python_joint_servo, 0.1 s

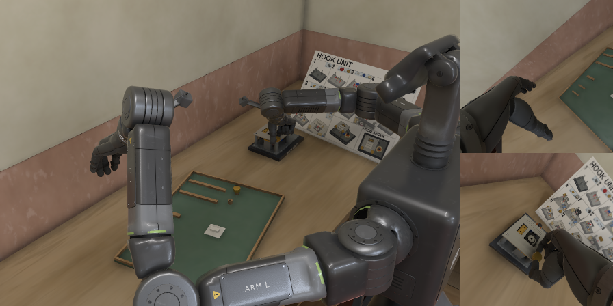R joints 82 40 -82 85 50 -110 117, 548 -322 65, 0 1 -100, 19 -98 -1, 8, tips 17 31 106, 18 64 107, 6 45 62, -10 43 56, -22 42 51. L joints 88 57 -41 101 71 -106 33, 480 333 325, 0 0 -100, -100 0 0, 96, tips 15 12 123, 21 -106 124, 4 -106 125, -13 -107 122, -28 -104 102. Torso joints 287. Base. Camera -126 750 845, 53 -65 -55, -78 -63 -1
right.servo_j([1.428, 0.705, -1.424, 1.483, 0.870, -1.912, 2.049])
right.gripper.move(0.008)
right.move_thumb(0.017, 0.031, 0.106)
right.move_index(0.018, 0.064, 0.107)
right.move_middle(0.006, 0.045, 0.062)
right.move_ring(-0.010, 0.043, 0.056)
right.move_little(-0.022, 0.042, 0.051)
left.servo_j([1.535, 0.990, -0.716, 1.770, 1.236, -1.842, 0.568])
left.gripper.move(0.096)
left.move_thumb(0.015, 0.012, 0.123)
left.move_index(0.021, -0.106, 0.124)
left.move_middle(0.004, -0.106, 0.125)
left.move_ring(-0.013, -0.107, 0.122)
left.move_little(-0.028, -0.104, 0.102)
torso.move(0.287)
base.move(0.000, 0.000, 0.000)

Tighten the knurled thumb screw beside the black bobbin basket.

right.servo_j([1.471, 0.640, -1.475, 1.365, 0.965, -1.987, 2.225])
right.gripper.move(0.000)
right.move_thumb(0.018, 0.038, 0.103)
right.move_index(0.019, 0.057, 0.104)
right.move_little(-0.021, 0.041, 0.052)
left.servo_j([1.536, 0.992, -0.714, 1.773, 1.238, -1.844, 0.570])
